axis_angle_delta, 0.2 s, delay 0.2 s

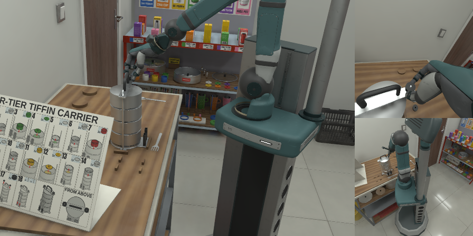R 235 -409 1147, 43 -9 -90, -20 -98 0, 10, tips 13 29 124, 16 65 125, 7 44 66. Base. Camera 1176 459 1620, -74 -51 -45, -59 80 6

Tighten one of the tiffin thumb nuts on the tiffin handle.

position: -0.2 0.0 -0.1; rotation: -0.21 -0.76 -0.62 16.8; gripper: 1.7; thumb: -0.1 -0.4 0.0; index: 0.1 0.4 0.0; middle: 0.0 0.0 0.2
